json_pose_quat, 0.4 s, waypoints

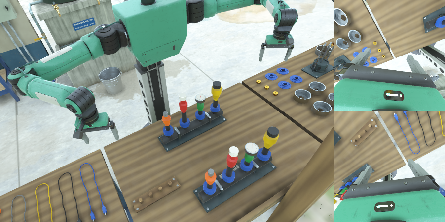R 490 -461 322, 1 1 -100, -41 -91 -1, 108. L 489 449 320, -1 -1 -100, -60 -80 1, 110. Base. Camera 1093 -414 983, -64 26 -72, 48 87 -11
{"right": {"position": [0.490, -0.461, 0.322], "rotation": [0.004, -0.977, 0.212, -0.002], "gripper": 0.108}, "left": {"position": [0.489, 0.449, 0.320], "rotation": [0.005, 0.950, -0.314, -0.001], "gripper": 0.110}, "base": [0.000, 0.000, 0.000]}

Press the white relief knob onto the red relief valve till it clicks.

{"left": {"position": [0.490, 0.457, 0.321], "rotation": [0.001, 0.950, -0.313, -0.001]}}
